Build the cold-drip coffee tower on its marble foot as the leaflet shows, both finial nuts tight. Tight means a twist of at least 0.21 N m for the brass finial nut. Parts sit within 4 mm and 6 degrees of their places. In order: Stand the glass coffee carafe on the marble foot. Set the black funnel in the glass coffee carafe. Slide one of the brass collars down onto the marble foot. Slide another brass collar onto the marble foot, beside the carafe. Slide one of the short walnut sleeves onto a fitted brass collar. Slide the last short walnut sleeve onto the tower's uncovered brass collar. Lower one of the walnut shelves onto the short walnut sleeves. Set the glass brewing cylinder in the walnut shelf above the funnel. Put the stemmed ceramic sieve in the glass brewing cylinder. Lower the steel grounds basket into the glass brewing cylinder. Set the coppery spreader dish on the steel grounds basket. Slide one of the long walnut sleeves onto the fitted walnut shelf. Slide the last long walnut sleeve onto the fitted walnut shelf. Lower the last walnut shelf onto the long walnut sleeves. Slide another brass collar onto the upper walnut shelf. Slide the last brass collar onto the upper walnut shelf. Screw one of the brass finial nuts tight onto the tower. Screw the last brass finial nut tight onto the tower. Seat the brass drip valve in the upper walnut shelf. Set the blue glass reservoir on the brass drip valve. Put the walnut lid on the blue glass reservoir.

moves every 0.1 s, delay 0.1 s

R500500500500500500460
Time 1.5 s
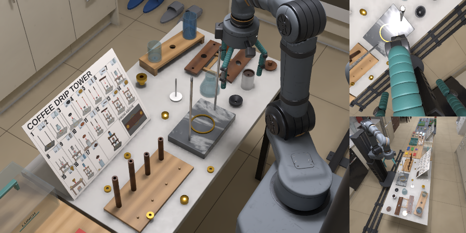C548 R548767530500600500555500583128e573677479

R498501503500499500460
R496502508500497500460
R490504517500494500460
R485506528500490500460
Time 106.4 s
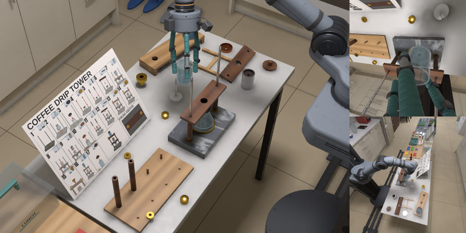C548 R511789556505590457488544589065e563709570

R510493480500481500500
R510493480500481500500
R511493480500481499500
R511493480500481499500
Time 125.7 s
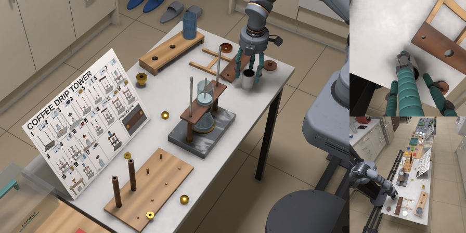C548 R571829597500600500434500575070e599705582

R500499500500500500474
hold
R500500500
hold
hold
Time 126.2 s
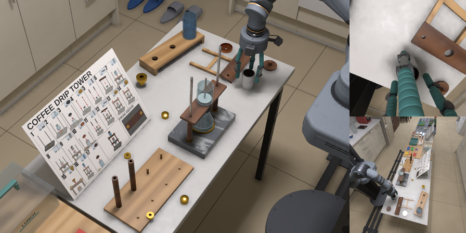C548 R571829597500600500434500575070e599704581

hold
hold
hold
hold
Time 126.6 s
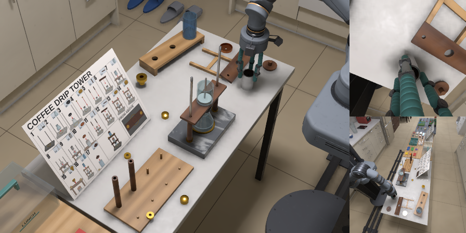C548 R571829597500600500434500575047e599704581

hold
R500499500500500500496
R500494500
R500488500
R500486500
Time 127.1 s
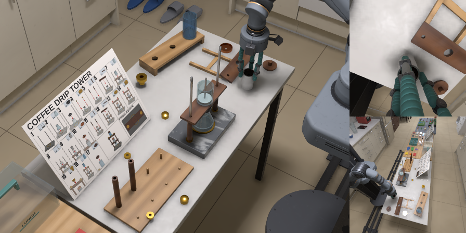C548 R571827597500600500434500575046e600704581

R500487500
R500492500
R500497500
hold
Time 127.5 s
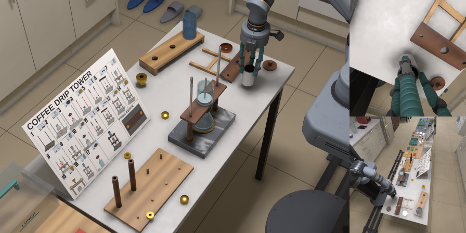C548 R571823597500600500434500575046e602700580

hold
R495496500
R489491498
R479484497
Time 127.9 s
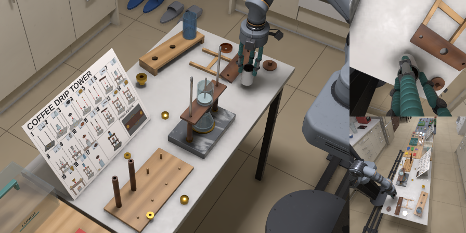C548 R570821597500600500434500575046e601700580

R470478496
R463473495
R460470494
R459469493
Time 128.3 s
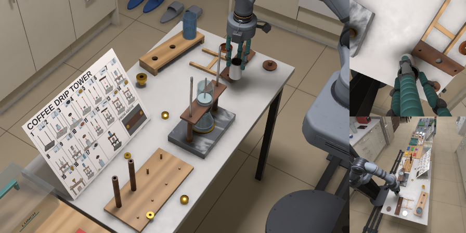C548 R556811595500600500434500575046e597697577

R458469493500500500500
R460469490
R462468486
R466466480
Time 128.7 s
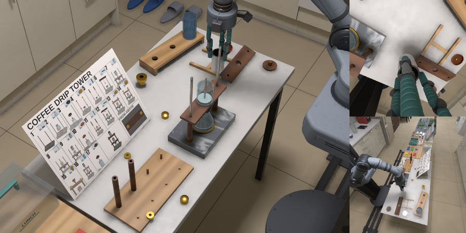C548 R539797591501600500434500575046e589696573

R471465475
R477466469e491495482
R482467465
R487468462
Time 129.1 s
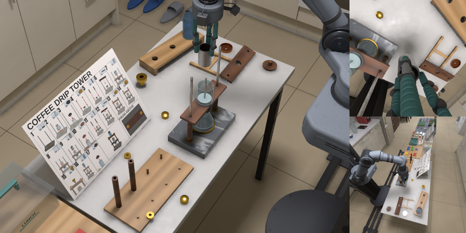C548 R527782579500600500434500575046e583694566

R489469460499500500500
R491469459
R492469459
R493472462
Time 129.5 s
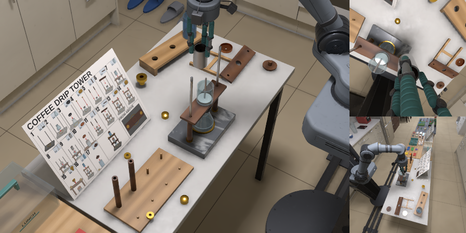C548 R522768561500600500434500575046e581690557

R493476467
R495483476
R497490486
R499495494
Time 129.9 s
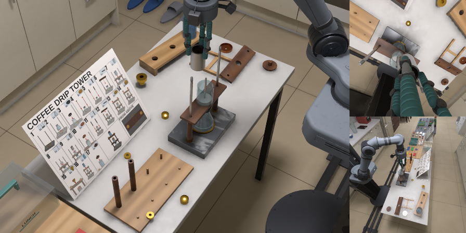C548 R520759549500600500434500576046e579687550

hold
hold
hold
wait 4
R503502497
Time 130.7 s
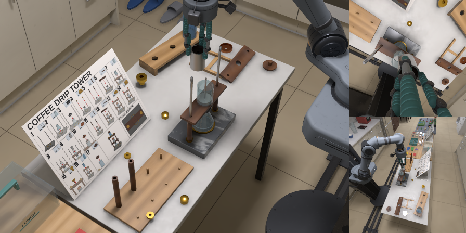C548 R519758548500600500434500575046e579687549

R507504494
R513506489
R516507486
R514506488501500500500
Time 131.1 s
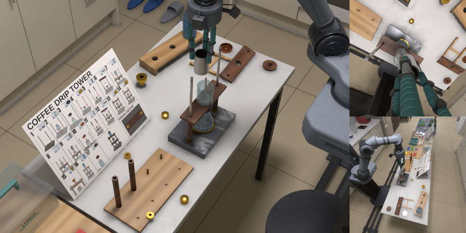C548 R523760544500600500434500575046e582686548

R509504492
R504505496
R501507499
R500507500
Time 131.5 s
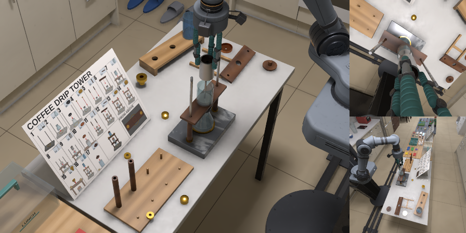C548 R527763541500600501434499575046e586685547

R500506500
R500508500
R501510500
R500510500
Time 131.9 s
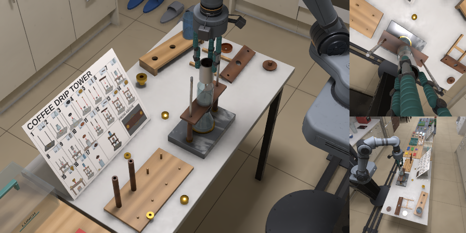C548 R527766541500600501434499575046e585685547

R500510500
R500510500
R500510500
R500510500
